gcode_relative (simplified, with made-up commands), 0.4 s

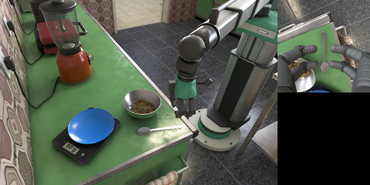R 848 251 103, 0 1 -100, 45 89 1, 22, tips 18 -19 131, 18 19 130, -18 19 131, -18 -19 130. Camera 1241 569 598, -42 -63 -65, -83 56 0

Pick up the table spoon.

G91 G1 X0.6 Y-0.5 Z-39.7 A0.0 B0.0 C0.0 S22.4
